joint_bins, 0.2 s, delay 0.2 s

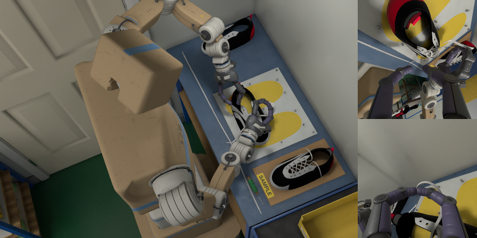R joints 13 -4 -48 56 10 19 150, 475 62 128, 79 61 -2, 39 -53 -76, 0, tips 0 -8 130, 0 5 132. L joints 69 41 -97 99 -42 2 -79, 356 122 125, 0 -59 -81, 76 -52 38, 20, tips 0 18 146, 0 -18 146. Torso joints 621. Base. Camera 51 -580 1660, 5 43 -90, 92 -37 -12

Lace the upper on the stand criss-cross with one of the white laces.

129 127 128 126 128 129 128 0 128 128 128 128 128 128 128 128 128 128 128 128 128 41 128 128 128 128 128 128 128 128 128 128
